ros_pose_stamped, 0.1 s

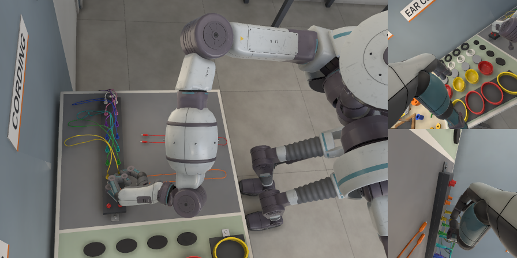R 806 73 53, 42 -83 -38, 90 43 5, 0, tips 24 47 133, 28 67 136, 8 55 81. L 435 518 253, 0 0 -100, -100 0 0, 119, tips 21 14 152, 30 -130 154, 6 -130 154. Base. Camera 805 437 1068, -22 -44 -87, -98 11 19
right_pose: {position: {x: 0.8058, y: 0.0734, z: 0.0526}, orientation: {x: 0.453, y: 0.695, z: -0.280, w: 0.484}}
right_gripper: {position: 0.0000}
right_thumb: {thumb_x: 0.0242, thumb_y: 0.0468, thumb_z: 0.1329}
right_index: {index_x: 0.0280, index_y: 0.0672, index_z: 0.1359}
right_middle: {middle_x: 0.0085, middle_y: 0.0551, middle_z: 0.0806}
left_pose: {position: {x: 0.4349, y: 0.5178, z: 0.2525}, orientation: {x: -0.707, y: 0.707, z: 0.000, w: 0.000}}
left_gripper: {position: 0.1190}
left_thumb: {thumb_x: 0.0214, thumb_y: 0.0136, thumb_z: 0.1519}
left_index: {index_x: 0.0299, index_y: -0.1296, index_z: 0.1536}
left_middle: {middle_x: 0.0058, middle_y: -0.1301, middle_z: 0.1545}
base: {forward: 0.0000, left: 0.0000, turn_left: 0.000}

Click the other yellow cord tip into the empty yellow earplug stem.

right_pose: {position: {x: 0.8058, y: 0.0734, z: 0.0517}, orientation: {x: 0.453, y: 0.695, z: -0.280, w: 0.483}}
right_thumb: {thumb_x: 0.0257, thumb_y: 0.0553, thumb_z: 0.1284}
right_index: {index_x: 0.0285, index_y: 0.0602, index_z: 0.1314}
right_middle: {middle_x: 0.0085, middle_y: 0.0551, middle_z: 0.0807}
left_pose: {position: {x: 0.4351, y: 0.5178, z: 0.2524}, orientation: {x: -0.707, y: 0.707, z: 0.000, w: 0.000}}
base: {forward: 0.0000, left: -0.0001, turn_left: 0.000}
